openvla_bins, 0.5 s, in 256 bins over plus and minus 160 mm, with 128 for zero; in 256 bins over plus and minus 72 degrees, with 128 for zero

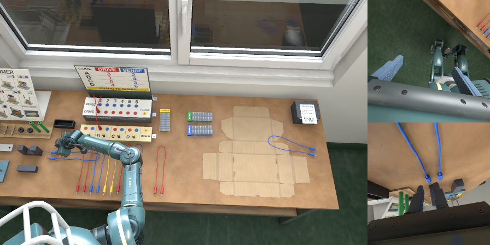R -633 135 1473, -68 31 67, -3 90 -44, 23. L -721 382 1008, -1 45 89, 94 -30 16, 110. Base. Camera 2196, 1 -45 -89

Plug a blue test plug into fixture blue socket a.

105 138 150 128 126 125 52 128 128 128 128 128 128 255 128 128 128
